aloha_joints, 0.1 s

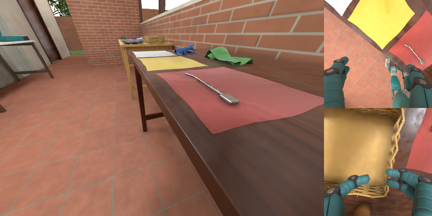R joints 109 87 -55 127 111 -99 4, 396 -231 161, 0 1 -100, 41 91 1, 32, tips 0 -25 129, 12 24 131, -12 24 131. L joints 101 89 -40 103 -74 115 -45, 462 340 226, 0 0 -100, 0 -100 0, 126, tips 0 75 145, 12 -74 147, -12 -74 147. Torso joints 369. Base. Head 34 34. Camera 166 50 109, 68 47 -56, 57 -82 0
[1.762, 1.546, -0.699, 1.796, -1.287, 2.003, -0.787, 1.00, 0.000, 0.075, 0.145, 0.012, -0.074, 0.147, -0.012, -0.074, 0.147, 1.904, 1.512, -0.966, 2.217, 1.937, -1.720, 0.066, 0.25, 0.000, -0.025, 0.129, 0.012, 0.024, 0.131, -0.012, 0.024, 0.131, 0.369, 0.000, 0.000, 0.000, 0.602, 0.600]

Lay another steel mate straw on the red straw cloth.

[1.763, 1.545, -0.700, 1.796, -1.288, 2.004, -0.786, 1.00, 0.000, 0.075, 0.145, 0.012, -0.074, 0.147, -0.012, -0.074, 0.147, 1.858, 1.646, -0.953, 2.218, 1.944, -1.707, 0.098, 0.25, 0.000, -0.026, 0.130, 0.012, 0.024, 0.131, -0.012, 0.023, 0.131, 0.369, 0.000, 0.000, 0.000, 0.601, 0.598]
